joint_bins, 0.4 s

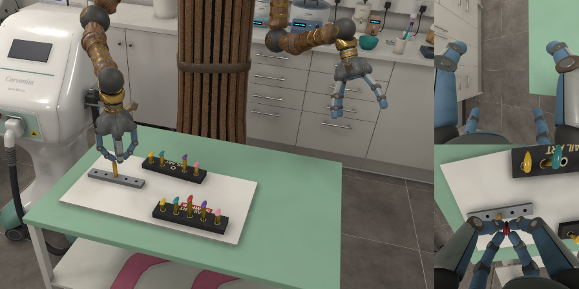R joints 65 42 -88 82 42 -85 4, 647 -400 916, 0 0 -100, 97 23 0, 18, tips 0 -19 178, 19 0 179, 0 18 179, -20 0 178. L joints 18 -1 2 120 1 -84 87, 625 439 1079, 54 19 -82, 31 -95 -2, 195, tips 0 110 179, 110 0 179, 0 -110 179, -110 0 179. Torso joints 619. Base. Camera 1797 -212 1721, -83 11 -55, 10 99 4

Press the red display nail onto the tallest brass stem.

136 129 124 129 129 131 110 3 128 128 128 128 128 128 128 128 128 128 128 128 128 128 128 128 128 128 128 255 128 128 128 128 128 128 128 128 128 128 128 128 128 128 128 128
